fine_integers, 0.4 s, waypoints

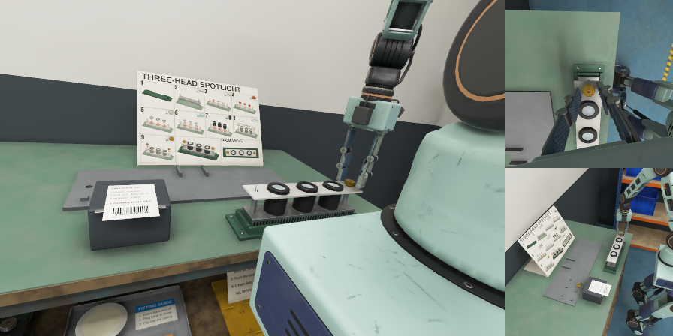R 359 -233 111, 0 0 -100, -96 -26 0, 37. Base. Camera -36 254 291, 83 -45 -33, -42 -90 15
35905,-23278,11085,24948,-19036,-51,3670,0,0,0

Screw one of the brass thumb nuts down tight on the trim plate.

35905,-23398,11099,30684,-6534,-23,3674,-1,-14,-1
